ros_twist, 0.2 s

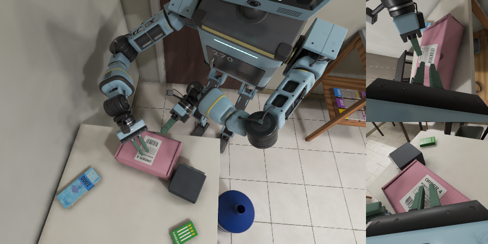R 596 -139 107, 31 69 -65, 91 -41 -1, 13. L 482 -114 118, 89 -22 -39, -42 -8 -90, 13. Base. Camera 760 119 921, -39 -21 -90, -51 86 2

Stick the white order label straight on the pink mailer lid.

right_twist: {linear: {x: -0.093, y: -0.016, z: -0.032}, angular: {x: 0.00, y: 0.00, z: 0.00}}
right_gripper: {position: 0.013}
left_twist: {linear: {x: -0.103, y: 0.101, z: 0.037}, angular: {x: -0.01, y: 0.00, z: -0.02}}
left_gripper: {position: 0.053}
cmd_vel: {linear: {x: 0.000, y: 0.000}, angular: {z: 0.00}}
